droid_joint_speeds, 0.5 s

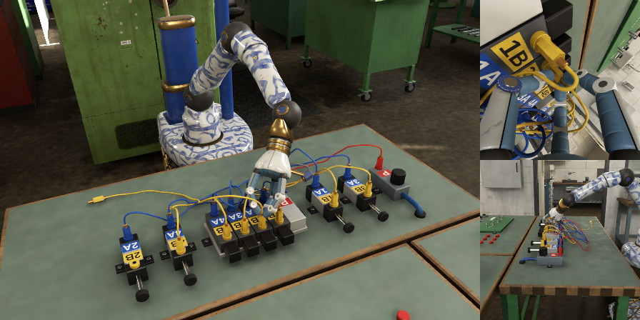R joints -22 36 -20 84 -41 39 82, 705 -48 85, 51 -51 -69, 48 -50 72, 11, tips 0 -17 146, 11 6 146, -8 6 144. Torso joints 431. Base. Camera 1383 -368 701, -79 31 -53, 39 92 -3

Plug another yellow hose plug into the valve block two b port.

[0.00, 0.00, 0.00, 0.00, 0.00, 0.00, 0.00, 0.83, 0.000, -0.004, 0.002, 0.027, 0.011, 0.007, -0.032, 0.011, 0.009, 0.001, 0.000, 0.000, 0.000]
